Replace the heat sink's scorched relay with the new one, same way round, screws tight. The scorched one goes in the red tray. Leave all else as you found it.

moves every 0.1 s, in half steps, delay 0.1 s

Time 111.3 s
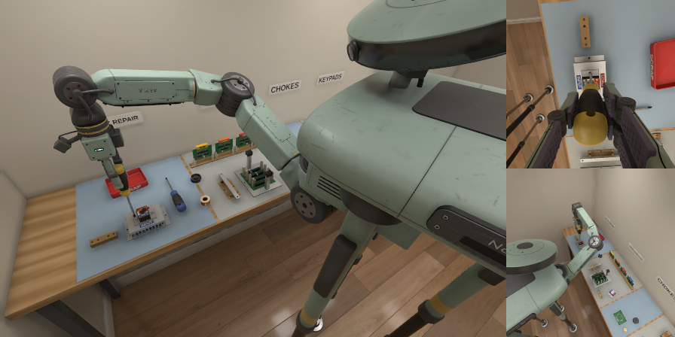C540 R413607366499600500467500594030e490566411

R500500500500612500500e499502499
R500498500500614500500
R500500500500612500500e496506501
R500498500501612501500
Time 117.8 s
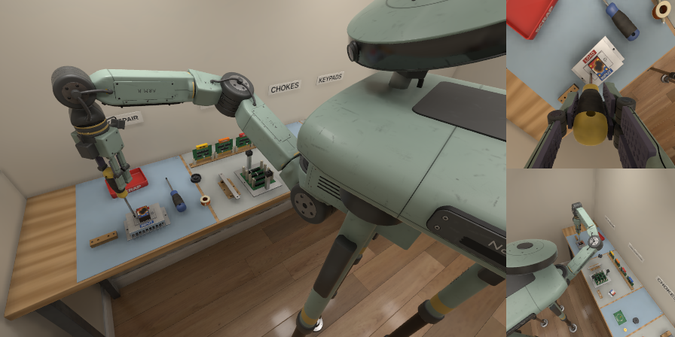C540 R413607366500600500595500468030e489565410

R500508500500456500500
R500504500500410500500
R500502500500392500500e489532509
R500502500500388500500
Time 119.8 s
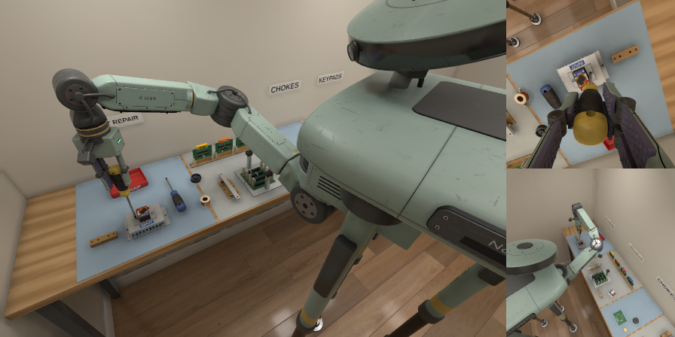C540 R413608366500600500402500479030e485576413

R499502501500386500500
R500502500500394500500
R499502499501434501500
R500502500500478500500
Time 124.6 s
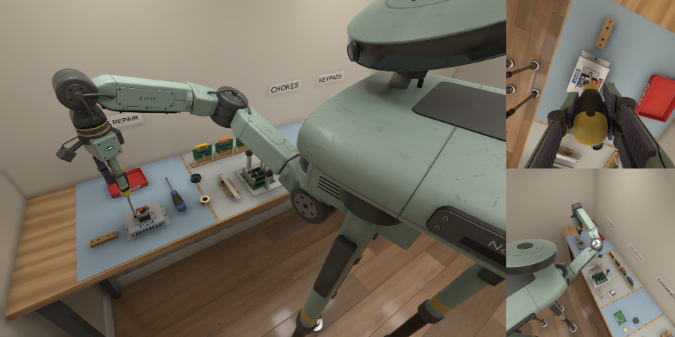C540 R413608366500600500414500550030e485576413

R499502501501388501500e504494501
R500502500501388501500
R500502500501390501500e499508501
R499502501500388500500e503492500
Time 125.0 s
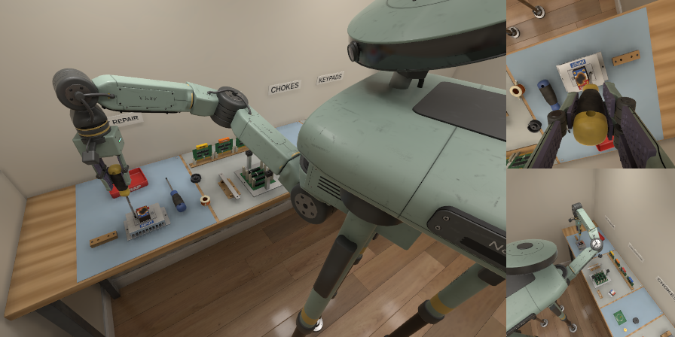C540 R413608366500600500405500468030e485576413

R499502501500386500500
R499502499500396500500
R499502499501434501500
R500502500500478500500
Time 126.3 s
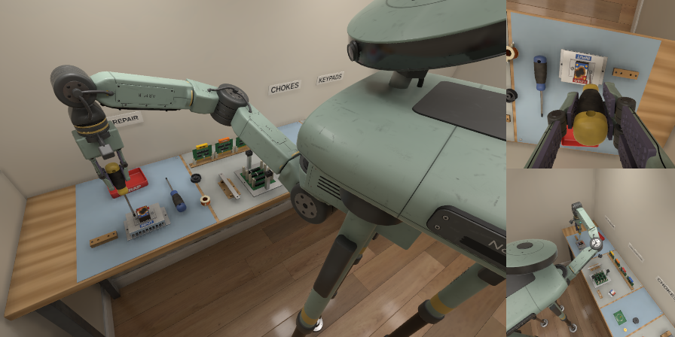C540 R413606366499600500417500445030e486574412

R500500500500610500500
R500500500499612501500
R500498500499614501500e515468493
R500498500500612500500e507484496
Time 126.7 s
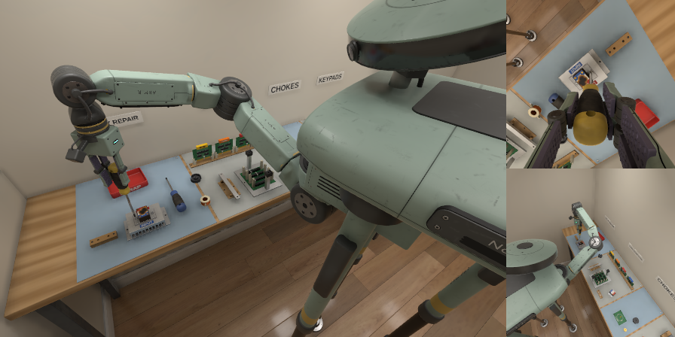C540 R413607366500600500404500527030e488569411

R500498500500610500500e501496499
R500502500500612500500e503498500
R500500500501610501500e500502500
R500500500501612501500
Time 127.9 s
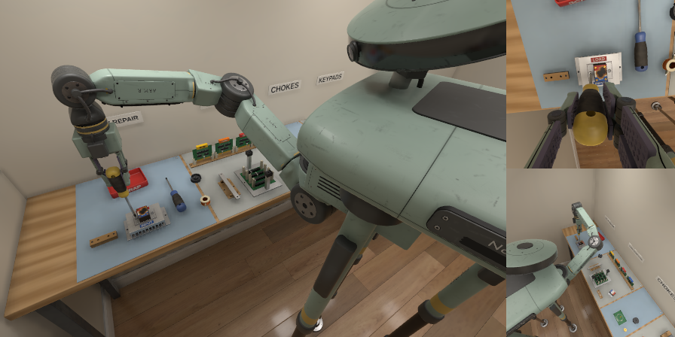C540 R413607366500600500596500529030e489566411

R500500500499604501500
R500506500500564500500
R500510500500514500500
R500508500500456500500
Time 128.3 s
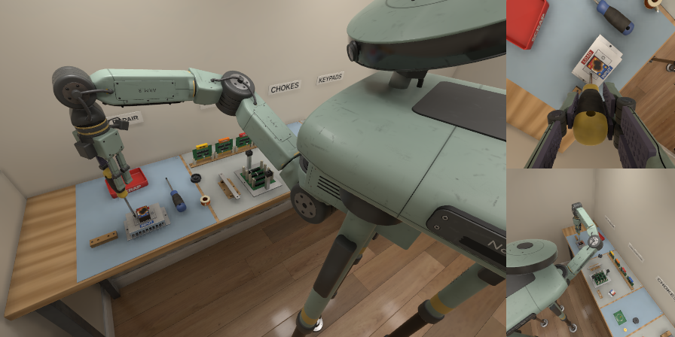C540 R413607366500600500592500461030e490565410

R500504500500410500500
R500502500500392500500e486534509
R500502500501386499500
R499502501500386500500e494516503
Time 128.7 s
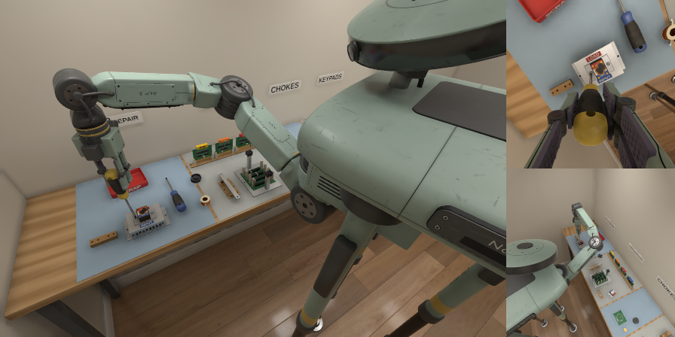C540 R413608366500600500599500514030e488569412

R501502501500386500500
R500502500501386501500
R500502500503386500500
R499502501501388499500
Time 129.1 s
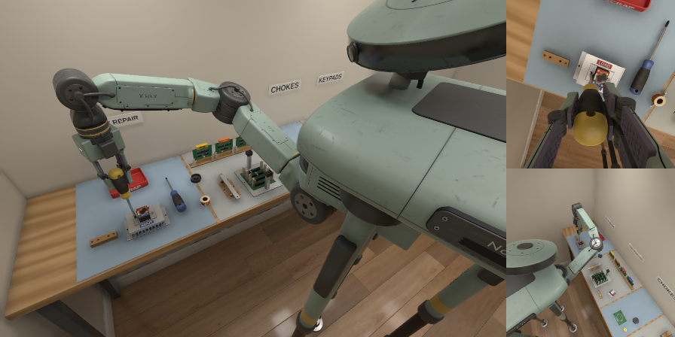C540 R413608366500600500554501584030e486573412

R499502501500388500500
R500502503500388500500e503500503
R500502500501386501500
R500502500501386501500
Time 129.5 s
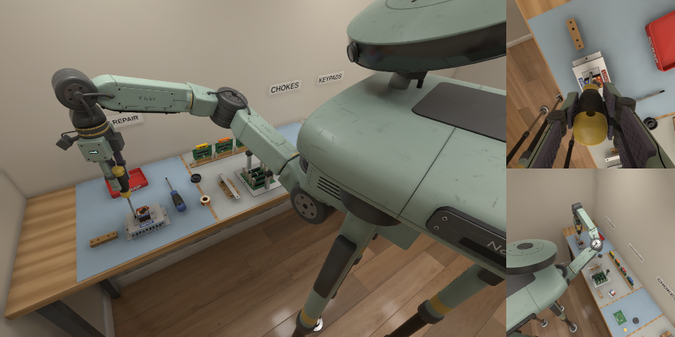C540 R413608366500600499472501596030e485576412

R499502501501388501500e503494500
R499502501500388500500
R499502501500386500500e501500501
R499502501501388501500e503492500
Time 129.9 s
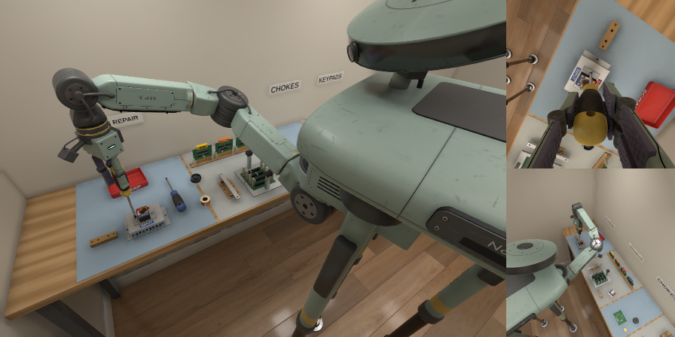C540 R413608366500600499409500541030e485576413

R499502501501388501500
R500502500501390501500e496508501
R497502500500388500500e503494500
R499502501500386500500
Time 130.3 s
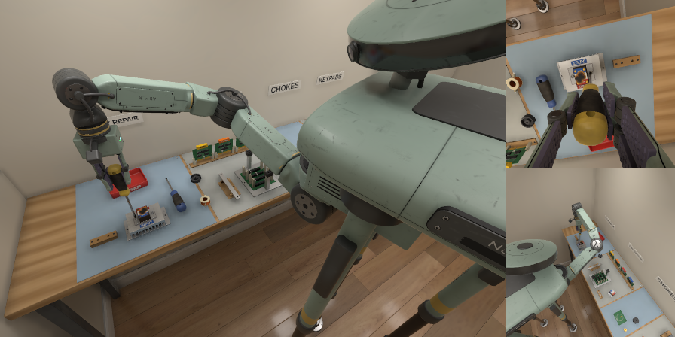C540 R413608366500600500409500458030e485577413

R500502500501394501500
R499502499501434501500
hold
R499502501500496500500
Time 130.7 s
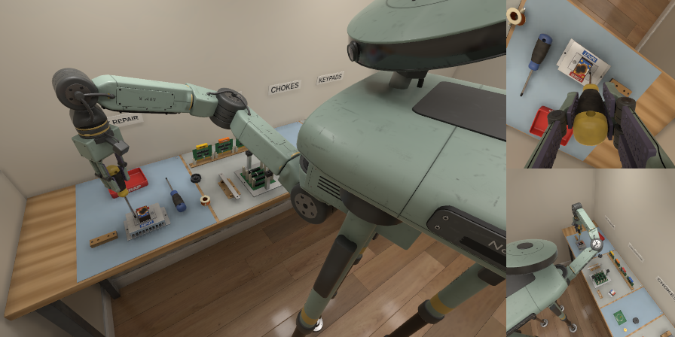C540 R413608366500600500458500409030e484577413

hold
R500502500
hold
R500496500
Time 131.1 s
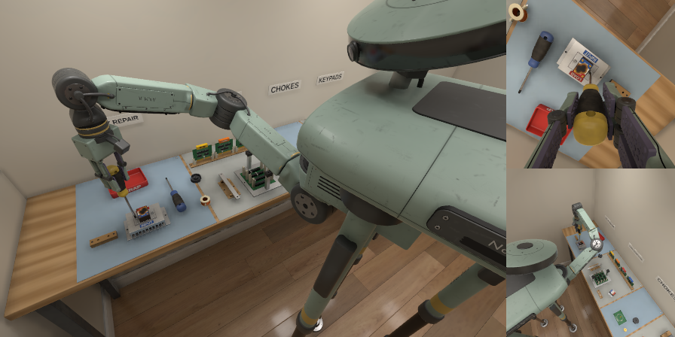C540 R413608366500600500460500408030e484578413

R500488500500510500500
R500488500501550501500
R500492500501590501500
R500498500499610501500
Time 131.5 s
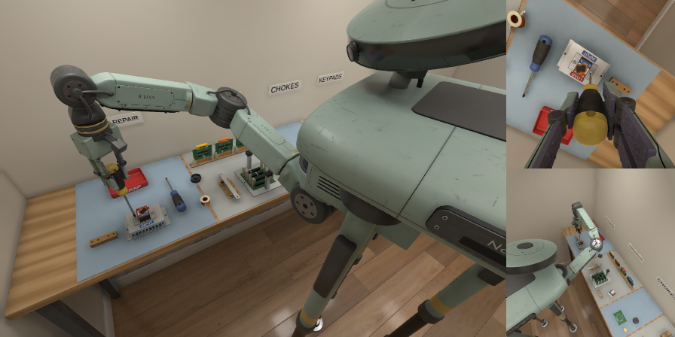C540 R413606366500600500446500416030e485576412

R500500500499610501500
R500500500499610501500
R501498499500614500500
R501500499500612500500
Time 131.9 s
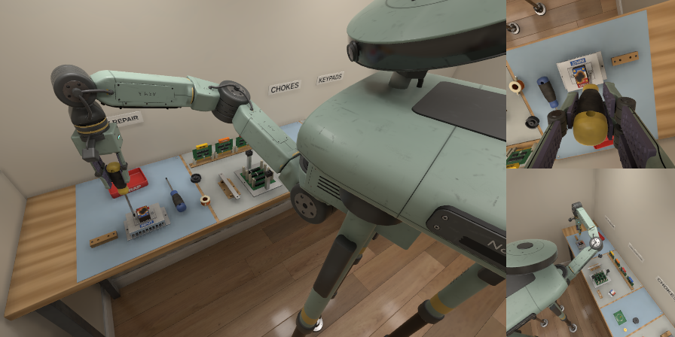C540 R413606366499600500401499485030e487571412

R500500500500614500500e515468493
R500500500499610501500e508484497
R500498500499612501500e503496500
R500500500500612500500e500500500
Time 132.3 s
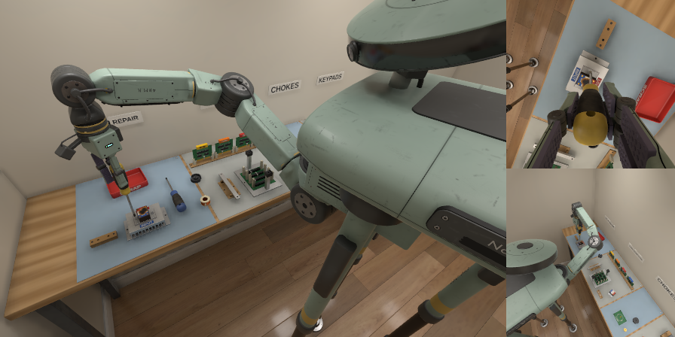C540 R413606366500600500424500564030e489566411

R500500500500612500500e497502500
R500500500500610500500
R500500500500612500500e500502500
R500498500501612501500
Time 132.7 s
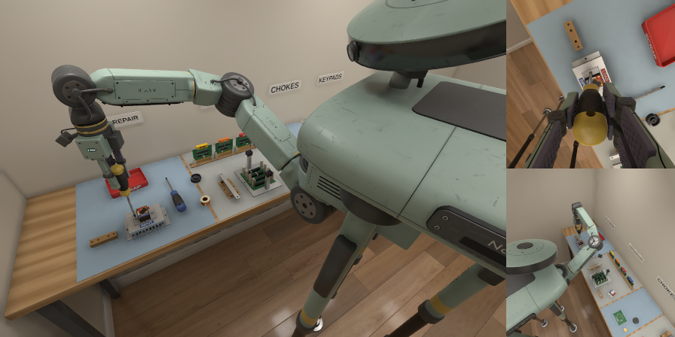C540 R413607366500600500499500600030e490565410

R500500500500610500500e497504500
R500500500500614500500e499504501
R500502500500610500500e499504501
R500500500500610500500e500500500
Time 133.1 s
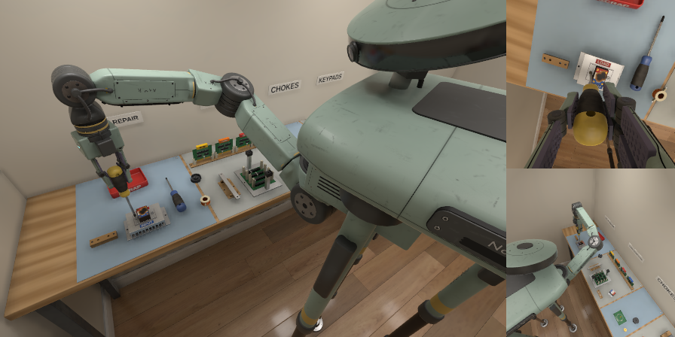C540 R413607366500600500575500566030e489566410

R500500500500614500500e501496499
R499500501501612501500e500502500
R500500500501604501500
R500506500500566500500
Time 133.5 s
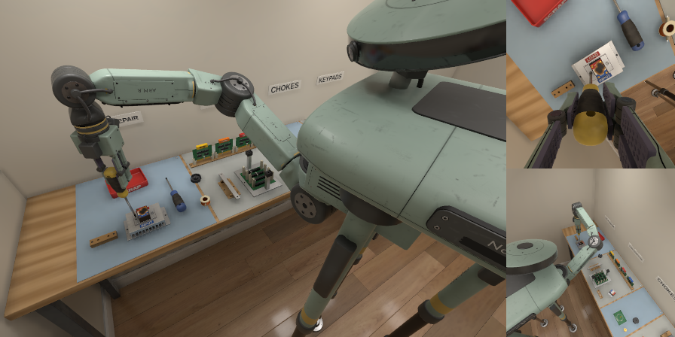C540 R413607366500600500599500487030e489566410

R500510500500514500500
R500508500500456500500
R499504501500412500500
R500502500500394500500
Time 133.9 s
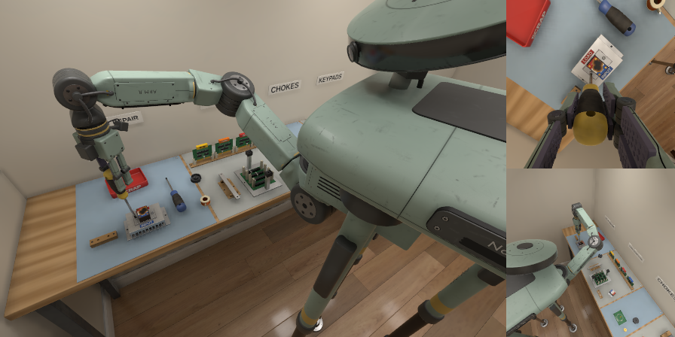C540 R413608366500600500596500474030e489566411

R500502500500388500500
R500502500500386500500
R500502500500388500500
R500502500500390500500
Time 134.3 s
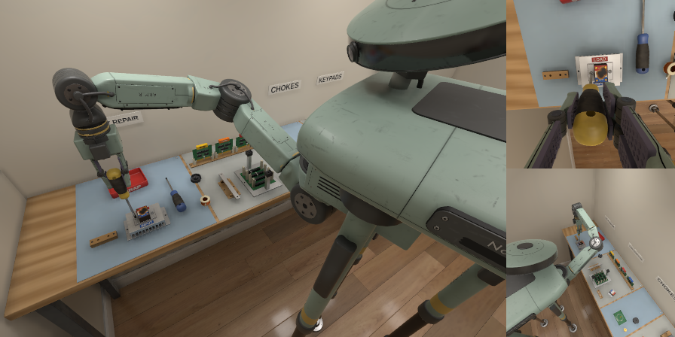C540 R413608366500600499585501553030e487571412

R500502500501386501500
R500502500501388501500
R499502501501390499500e496512501
R499502501501386499500e501494499
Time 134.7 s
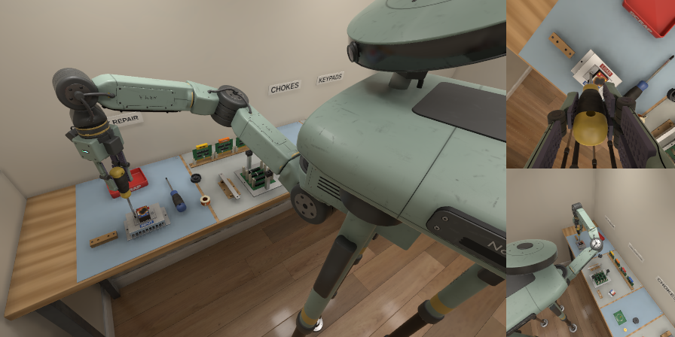C540 R413608366500600499518501598030e485576413

R500502500501390501500
R501502501501388501500
R499502501500390500500e503496500
R499502501500390500500
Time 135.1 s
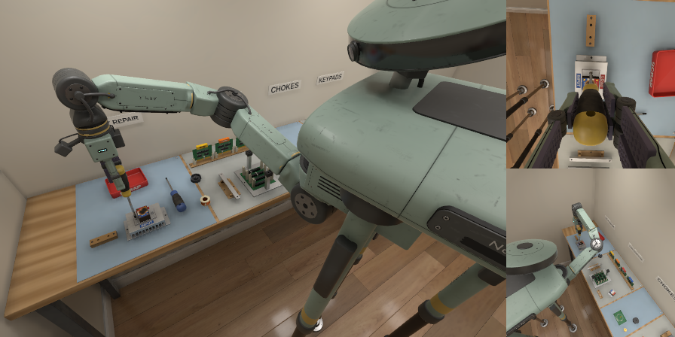C540 R413608366500600500437500578030e485577413

R500502500501388501500
R500502500501388501500e503494500
R497502500500386500500
R499502501500390500500
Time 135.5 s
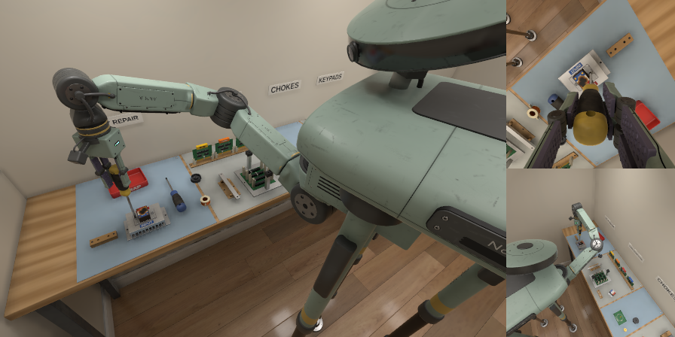C540 R413608366500600500400500504030e485576413

R499502499500388500500e503494500
R500502500500392500500
R500502500501390501500
R499502499500388500500e501496499
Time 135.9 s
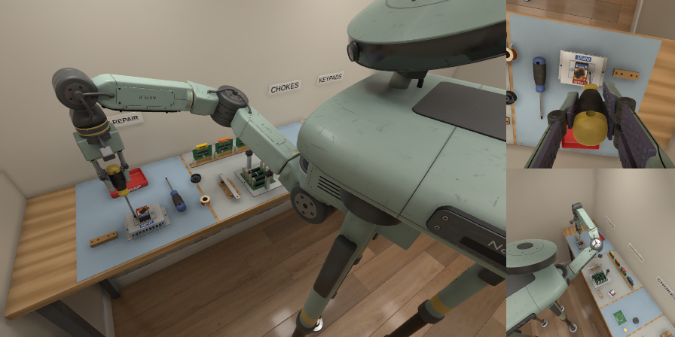C540 R413608366500600500429500429030e485576413

R497502500500400500500
R500502500500438500500e501498501
R500502500500478500500
hold
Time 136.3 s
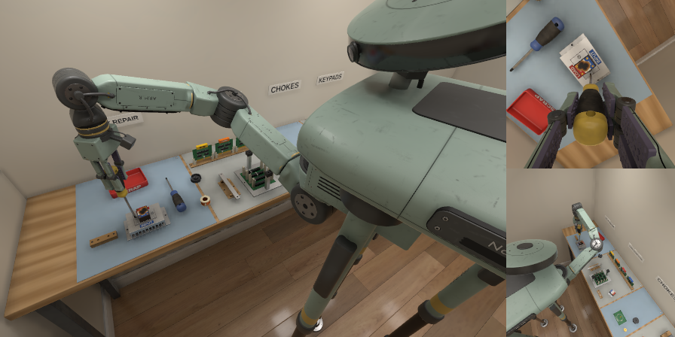C540 R413608366500600500491500400030e485576412

hold
R500498500
R500492500500504500500
R500484500500522500500
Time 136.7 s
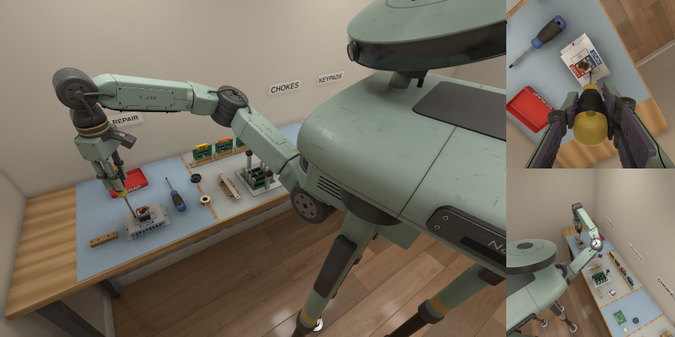C540 R413608366500600500493500400030e485576413

R500480500500544500500
R500482500500572500500
R500484500500594500500
R500486500501604501500
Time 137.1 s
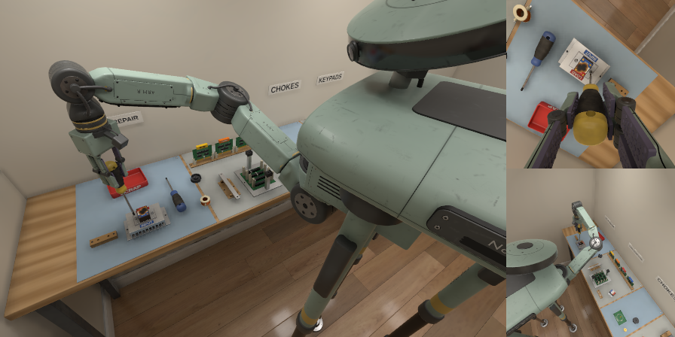C540 R413604366500600500453500412030e486572411

R501488499501608501500
R504488501499610501500
R507492504499608501500
R513496507499610501500e514488506
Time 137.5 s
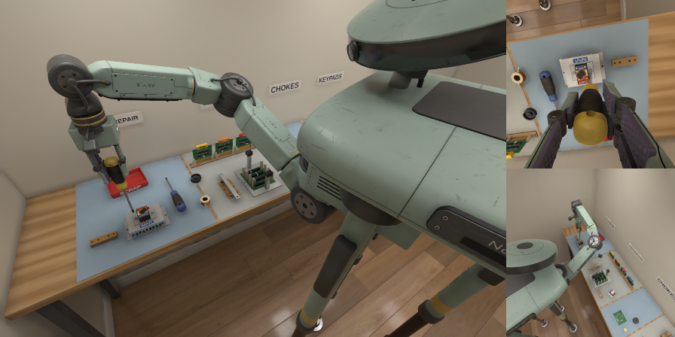C540 R414601366499600500403499474030e489566410

R514498508500612500500e516494510
R516500510500612500500e510504513
R516498510500608500500e514498511
R516500510500610500500e516500513
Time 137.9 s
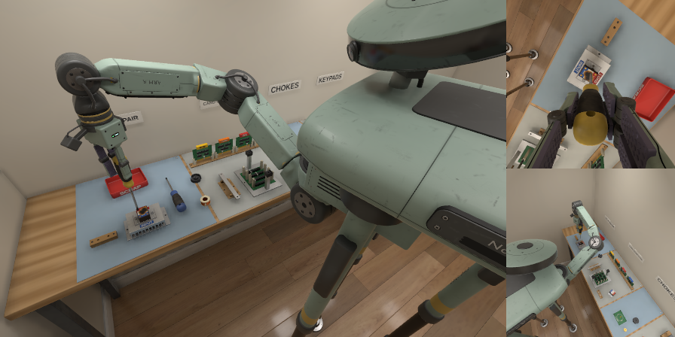C540 R417601368499600500417499555030e492564412

R517500508500612500500e517496511
R517500508500610500500e514502514
R517498508500608500500e514498511
R516500510500610500500e513504513
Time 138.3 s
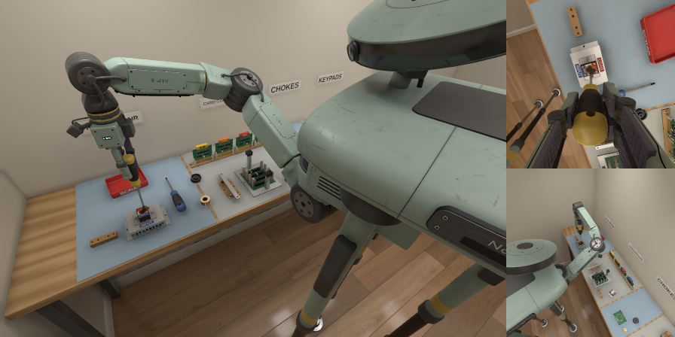C540 R421601370500600500486500599030e495564415

R514502508500610500500e513500510
R510506507500610500500e507506510
R507508504500610500500e507502507
R503512500500608500500e503508506
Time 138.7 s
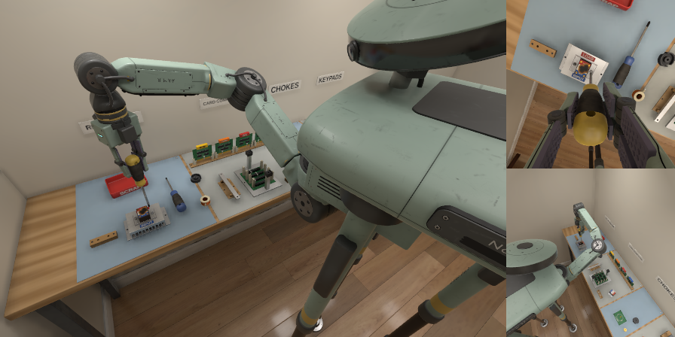C540 R423602372500600500565500576030e498564417

R500514500500608500500e503502503
R500516500500606500500e501504504
R500514500500598500500e501506504
R500512500500572500500e503502503
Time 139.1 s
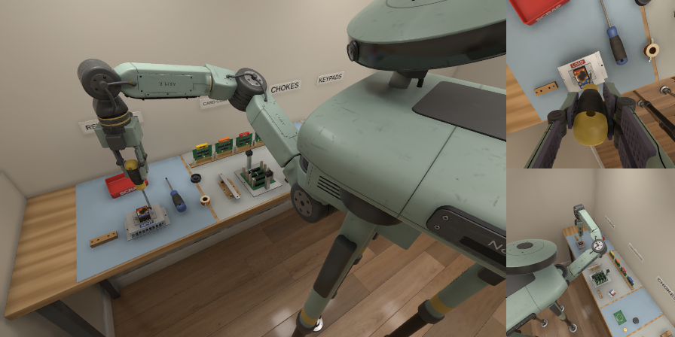C540 R424605372500600500600500507030e498565418

R500506500500548500500e506494500
R500502500501524501500
hold
hold
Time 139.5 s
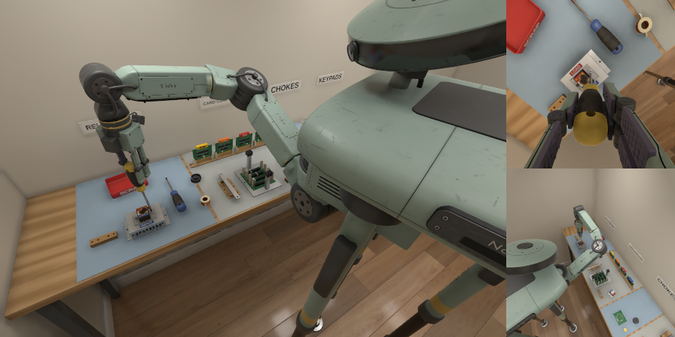C540 R424607372500600501597500476030e499565418

R500504500
R500508500
R499510501
R500508500500492500500
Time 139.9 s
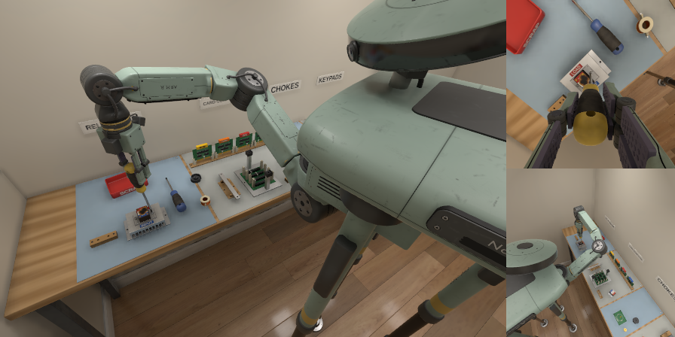C540 R423608372500600500597501476030e499565418

R500506500500452500500
R500504500500410500500
R499504501500390500500
R499504501500388500500
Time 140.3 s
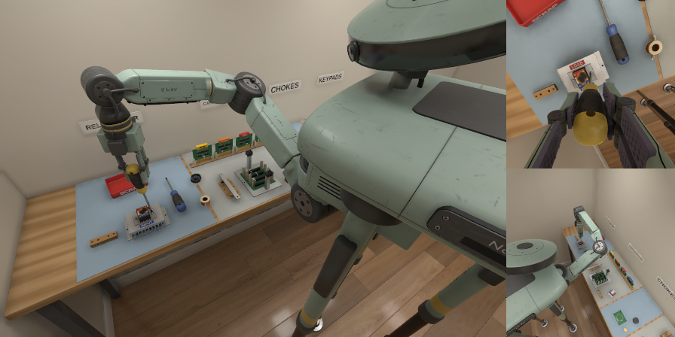C540 R424608372500600500598500521030e498568419

R500504500500388500500e485538507
R500502500501388501500
R500502500501386501500e494512503
R499502501500386500500e499502501
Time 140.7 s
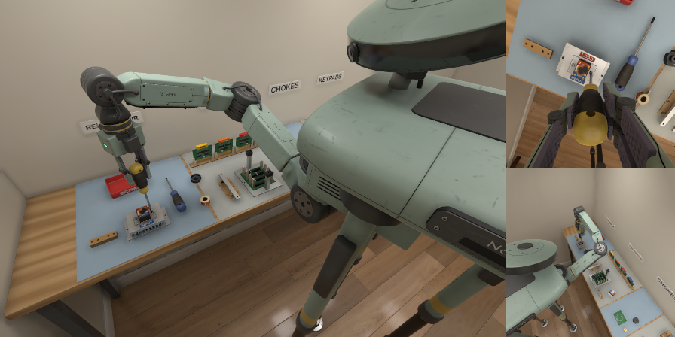C540 R424609372500600500549500587030e495575421

R499502501500386500500e501500501
R500502500501390501500e503498500
R500502500501386501500
R499502501501388501500e501500501
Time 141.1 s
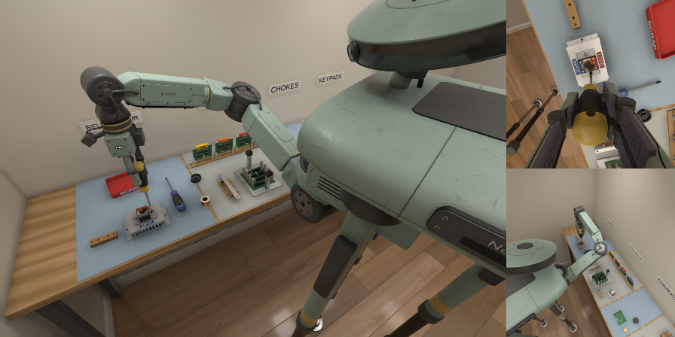C540 R424609372500600500465500594030e495575421

R499502501500386500500e503500503
R499502501500386500500e504494501
R499502501501388501500e504496501
R499502501501386501500
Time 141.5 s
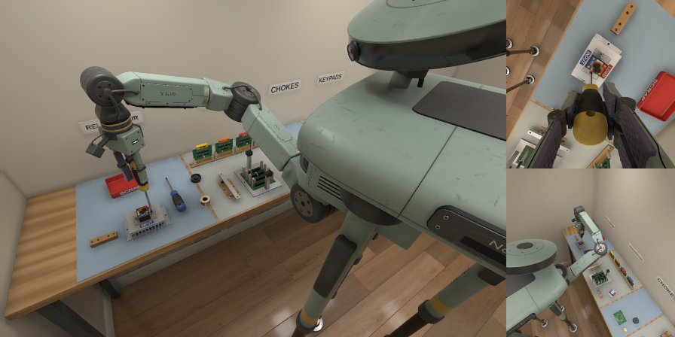C540 R424609372500600500406501535030e494576421

R499502501501386501500e504498501
R499502501500388500500
R499502501501388501500e504496501
R499502499501388501500e503494500
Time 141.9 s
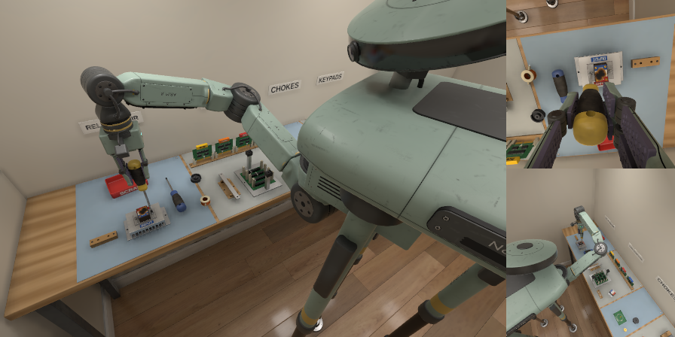C540 R424609372500600500413500451030e494576421

R499502499500390500500
R497502500500394500500e503496500
R499502501499434501500
R500502500
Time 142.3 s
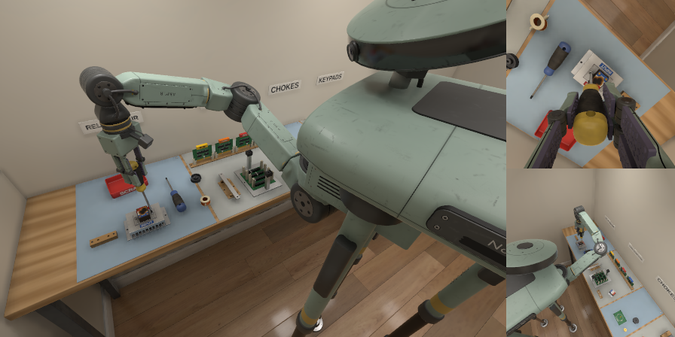C540 R424609372500600500472500404030e494575420

R499502499501496501500
hold
hold
R500494500
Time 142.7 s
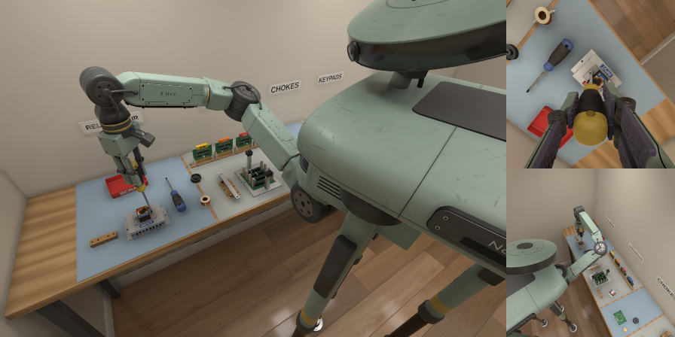C540 R424609372500600500477500403030e494575420

R500488500499510501500
R500488500499548501500
R500494500500590500500
R500498500500608500500
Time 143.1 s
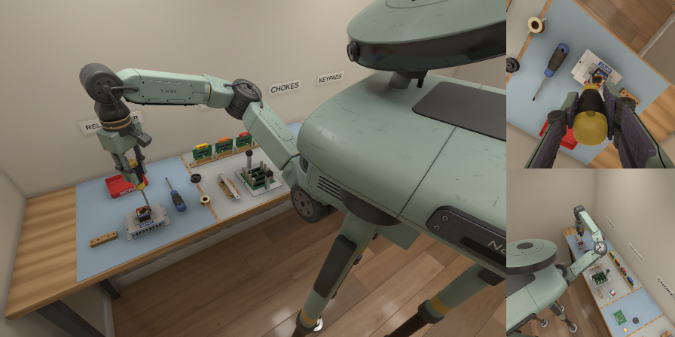C540 R424607372500600500453500412030e495573420

R500498500500612500500e520460491
R501500501500612500500e514472494
R500500500500612503500e506492500
R500500500500612503500e501500501
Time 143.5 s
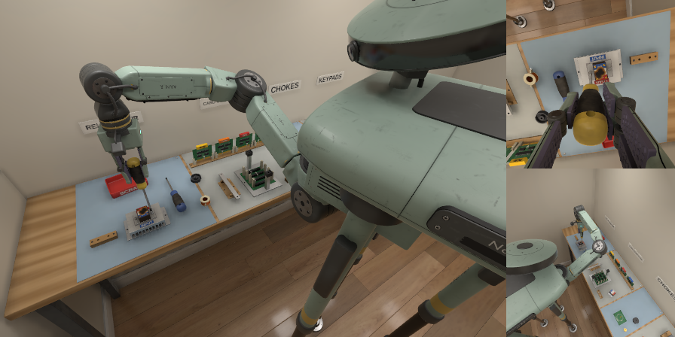C540 R424607372500600500403500478030e498566419

R500500500500612500500e500500500
R501500499500610500500e499500499
R501500499500612500500e500500500
R500500500499612501500e500500500
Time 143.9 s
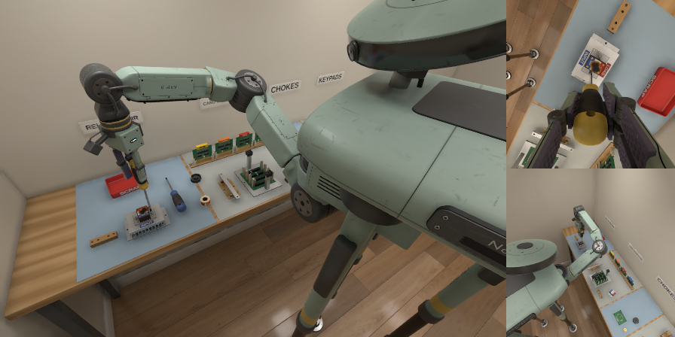C540 R424607372500600500419500559030e498566419

R500500500499612501500e500500500
R500500500500612500500e500500500
R500498500500614500500e499500499
R500500500500614500500e499500499
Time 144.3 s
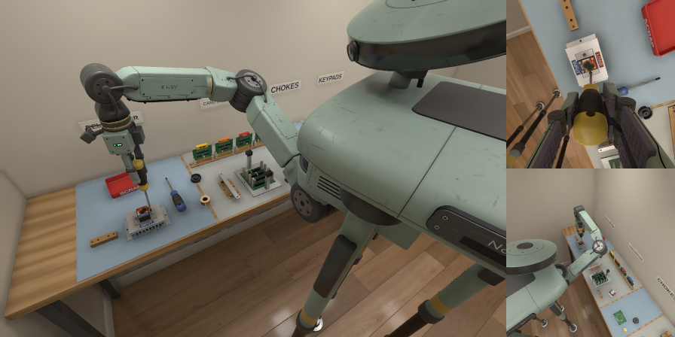C540 R424607372500600500492500600030e499566419

R500500500500610500500e500500500
R500500500500612500500e500500500
R500500500500614500500e500500500
R499500501500612500500e500500500
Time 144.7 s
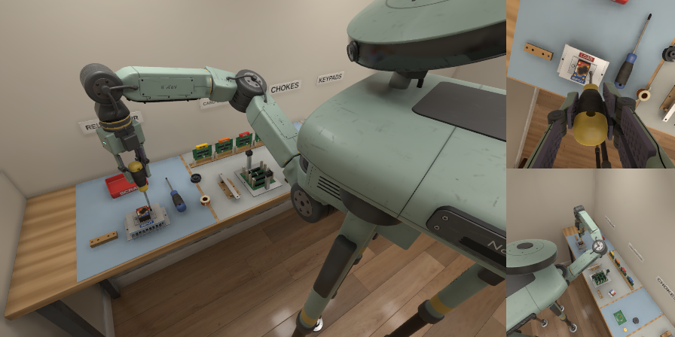C540 R424607372500600500569500572030e498566419

R499500501501614501500e500500500
R500500500501612501500e500500500
R500500500500606500500e501502501
R500506500500564500500
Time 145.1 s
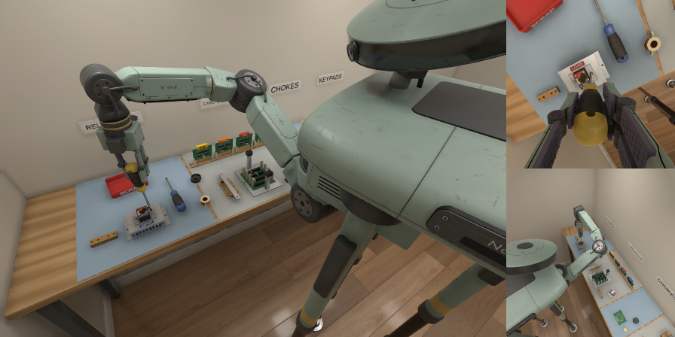C540 R424607372499600500600501495030e498566419

R500512500500514500500
R500508500500456500500
R500504500500412500500
R500502500500390500500
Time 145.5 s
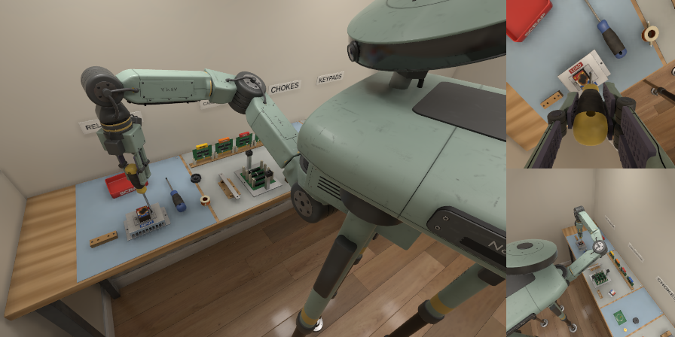C540 R424609372500600500600500500030e498568419

R500502500500386500500
R500502500500386500500
R500502500501386501500
R500502500501384501500e493514501
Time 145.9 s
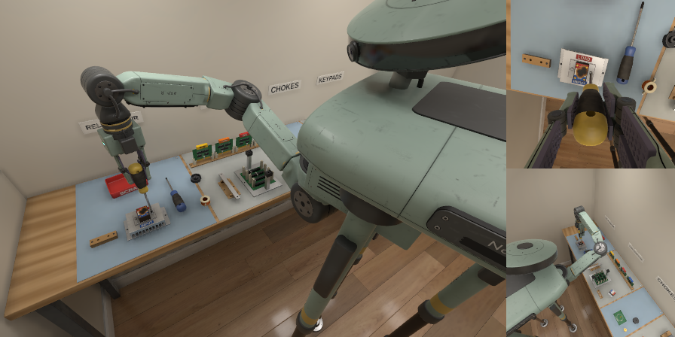C540 R424609372500600500566500575030e495574420

R499502501500384500500e500498500
R499502501500386500500
R500502500501386501500e503494500
R500502500501388501500
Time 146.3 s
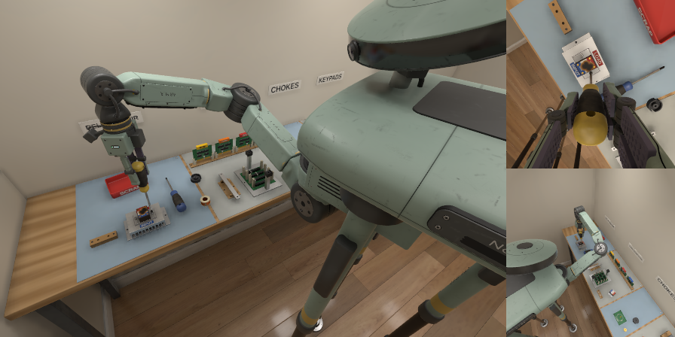C540 R424608372500600499485501599030e494576421

R500502500501388501500e504498501
R499502501500390500500e503496500
R499502501500386500500e501502501
R499502501501386501500e503496500
